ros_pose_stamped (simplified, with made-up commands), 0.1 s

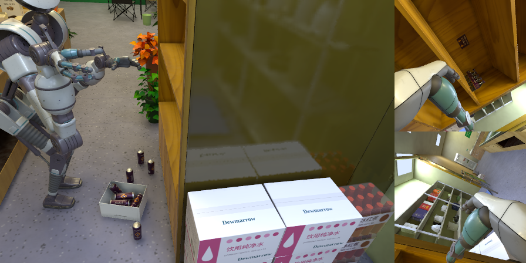R 546 -600 1308, 99 -6 11, -4 -98 -17, 119, tips 21 -14 152, 30 130 154, 6 130 155. L 559 -2 1058, 27 -96 6, -96 -27 -5, 119, tips 21 13 152, 30 -130 154, 6 -130 154. Base. Camera 804 -1531 1657, 11 82 -56, 99 -8 7
right_pose: {position: {x: 0.5455, y: -0.6000, z: 1.3079}, orientation: {x: -0.661, y: 0.078, z: -0.745, w: 0.043}}
right_gripper: {position: 0.1190}
right_thumb: {thumb_x: 0.0213, thumb_y: -0.0136, thumb_z: 0.1519}
right_index: {index_x: 0.0300, index_y: 0.1296, index_z: 0.1536}
right_middle: {middle_x: 0.0057, middle_y: 0.1302, middle_z: 0.1545}
left_pose: {position: {x: 0.5585, y: -0.0019, z: 1.0578}, orientation: {x: 0.536, y: -0.428, z: 0.591, w: 0.424}}
left_gripper: {position: 0.1190}
left_thumb: {thumb_x: 0.0214, thumb_y: 0.0135, thumb_z: 0.1519}
left_index: {index_x: 0.0299, index_y: -0.1296, index_z: 0.1536}
left_middle: {middle_x: 0.0058, middle_y: -0.1301, middle_z: 0.1545}
base: {forward: 0.0000, left: 0.0000, turn_left: 0.000}

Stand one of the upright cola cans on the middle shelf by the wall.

right_pose: {position: {x: 0.5455, y: -0.6000, z: 1.2869}, orientation: {x: -0.660, y: 0.078, z: -0.746, w: 0.042}}
left_pose: {position: {x: 0.5585, y: -0.0019, z: 1.0268}, orientation: {x: 0.542, y: -0.421, z: 0.586, w: 0.431}}
base: {forward: 0.0002, left: 0.0003, turn_left: 0.000}
